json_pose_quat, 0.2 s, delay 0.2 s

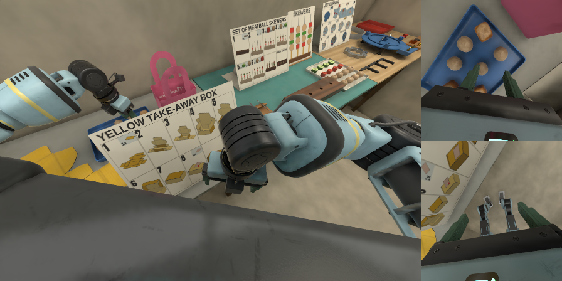R 291 -21 160, 0 0 -100, 0 -100 0, 110. L 523 410 95, 16 -5 -99, -28 -96 1, 52. Base. Camera 170 11 532, 55 9 -83, 16 -99 0
{"right": {"position": [0.291, -0.021, 0.160], "rotation": [0.001, -1.000, 0.000, 0.000], "gripper": 0.110}, "left": {"position": [0.523, 0.410, 0.095], "rotation": [0.015, 0.987, -0.140, 0.083], "gripper": 0.052}, "base": [0.000, 0.000, 0.000]}

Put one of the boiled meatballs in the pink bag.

{"right": {"rotation": [0.000, -1.000, 0.000, 0.000]}, "left": {"position": [0.523, 0.411, 0.095], "rotation": [0.015, 0.986, -0.140, 0.084]}, "base": [0.006, -0.001, -0.064]}
